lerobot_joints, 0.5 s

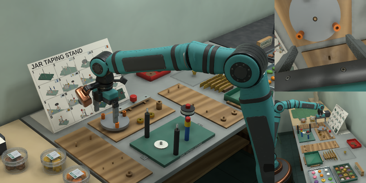R joints -8 15 91 0 73 -71, 794 106 69, 0 0 -100, -98 19 0, 110. Base. Camera -200 1247 997, 52 -71 -48, -81 -59 0
{"j1.pos": -8.3, "j2.pos": 15.1, "j3.pos": 91.4, "j4.pos": -0.1, "j5.pos": 73.4, "j6.pos": -70.8, "grip.pos": 100, "forward.pos": 0.0, "left.pos": 0.0, "turn_left.pos": 0.0}

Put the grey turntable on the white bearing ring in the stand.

{"j1.pos": -8.2, "j2.pos": 15.4, "j3.pos": 92.3, "j4.pos": -0.2, "j5.pos": 72.0, "j6.pos": -70.8, "grip.pos": 100, "forward.pos": 0.0, "left.pos": 0.0, "turn_left.pos": 0.0}
